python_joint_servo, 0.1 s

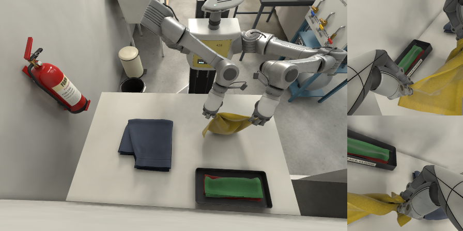R joints 135 41 -111 115 101 -71 121, 584 -22 212, -9 5 -99, 86 -50 -11, 0, tips 16 38 135, 26 53 135, 6 54 136, -11 52 132. L joints 89 68 -61 121 80 -76 55, 620 156 238, 0 0 -100, -93 37 0, 0, tips 17 -43 136, 26 -54 136, 7 -54 137, -11 -51 131. Torso joints 554. Base. Camera 984 -165 919, -48 -6 -87, -5 100 -4
right.servo_j([2.363, 0.716, -1.932, 2.006, 1.761, -1.245, 2.104])
right.gripper.move(0.000)
right.move_thumb(0.016, 0.038, 0.135)
right.move_index(0.026, 0.053, 0.135)
right.move_middle(0.006, 0.054, 0.136)
right.move_ring(-0.011, 0.052, 0.132)
left.servo_j([1.558, 1.192, -1.060, 2.119, 1.402, -1.324, 0.961])
left.gripper.move(0.000)
left.move_thumb(0.017, -0.043, 0.136)
left.move_index(0.026, -0.054, 0.136)
left.move_middle(0.007, -0.054, 0.137)
left.move_ring(-0.011, -0.051, 0.131)
torso.move(0.554)
base.move(0.000, 0.000, 0.000)

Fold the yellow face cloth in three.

right.servo_j([2.363, 0.717, -1.932, 2.006, 1.760, -1.244, 2.104])
right.move_thumb(0.020, 0.072, 0.120)
right.move_index(0.020, 0.034, 0.126)
right.move_middle(0.005, 0.043, 0.130)
left.move_thumb(0.019, -0.061, 0.129)
left.move_index(0.023, -0.045, 0.132)
left.move_middle(0.007, -0.047, 0.133)
left.move_ring(-0.011, -0.052, 0.132)
